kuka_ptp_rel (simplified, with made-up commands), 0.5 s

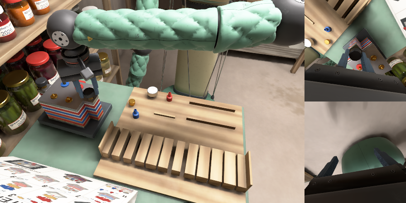R joints 23 -4 126 27 105 47 9, 267 -297 198, -36 34 -87, -87 -46 18, 110. L joints 76 7 -89 81 76 -87 -66, 776 -194 994, 0 0 -100, 64 -77 0, 35. Torso joints 818. Base. Camera 1115 158 1441, -62 -25 -74, -37 93 -1

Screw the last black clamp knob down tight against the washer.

R: PTP_REL {A1 0.30, A2 -0.32, A3 0.18, A4 0.90, A5 0.25, A6 0.10, A7 -0.62}
L: PTP_REL {A1 2.35, A2 -0.02, A3 -3.08, A4 0.15, A5 2.60, A6 2.17, A7 -50.95}
L: GRIP(29.4)
SET_torso({t1 -1.4})
